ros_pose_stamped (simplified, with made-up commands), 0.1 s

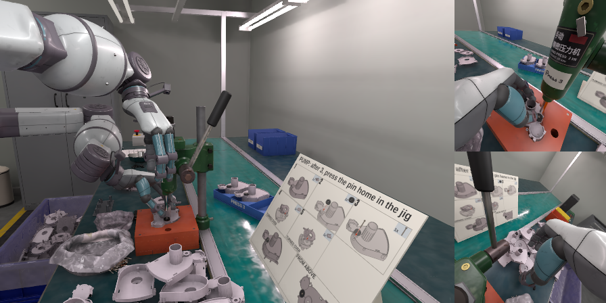R 747 -206 1027, -1 0 -100, 31 -95 0, 72, tips 21 12 154, 30 104 155, 6 104 155. L 768 -37 847, 50 -38 -78, -60 -80 0, 21, tips 21 -36 153, 34 -76 155, 9 -78 154. Base. Camera 724 -904 1231, 26 94 -23, 96 -27 1
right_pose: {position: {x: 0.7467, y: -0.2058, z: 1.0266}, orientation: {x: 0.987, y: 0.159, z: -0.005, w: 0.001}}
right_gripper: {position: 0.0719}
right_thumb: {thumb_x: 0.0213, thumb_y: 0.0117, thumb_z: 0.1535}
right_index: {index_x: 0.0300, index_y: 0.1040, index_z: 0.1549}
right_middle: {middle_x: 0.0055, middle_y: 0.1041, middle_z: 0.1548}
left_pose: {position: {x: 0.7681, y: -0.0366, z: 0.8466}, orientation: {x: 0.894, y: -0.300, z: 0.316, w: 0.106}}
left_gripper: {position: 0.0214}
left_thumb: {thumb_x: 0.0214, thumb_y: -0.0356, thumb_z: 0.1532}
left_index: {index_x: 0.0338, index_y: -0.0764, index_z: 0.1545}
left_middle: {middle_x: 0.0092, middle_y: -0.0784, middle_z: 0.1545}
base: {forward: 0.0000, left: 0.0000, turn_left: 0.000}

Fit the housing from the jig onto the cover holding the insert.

right_pose: {position: {x: 0.7467, y: -0.2059, z: 1.0266}, orientation: {x: 0.987, y: 0.159, z: -0.005, w: 0.001}}
right_gripper: {position: 0.0721}
right_thumb: {thumb_x: 0.0212, thumb_y: 0.0120, thumb_z: 0.1535}
right_index: {index_x: 0.0299, index_y: 0.1041, index_z: 0.1549}
right_middle: {middle_x: 0.0055, middle_y: 0.1042, middle_z: 0.1549}
left_pose: {position: {x: 0.7683, y: -0.0371, z: 0.8463}, orientation: {x: 0.894, y: -0.300, z: 0.316, w: 0.107}}
left_gripper: {position: 0.0053}
left_thumb: {thumb_x: 0.0234, thumb_y: -0.0572, thumb_z: 0.1472}
left_index: {index_x: 0.0318, index_y: -0.0676, index_z: 0.1519}
left_middle: {middle_x: 0.0081, middle_y: -0.0702, middle_z: 0.1510}
base: {forward: -0.0001, left: 0.0000, turn_left: 0.000}
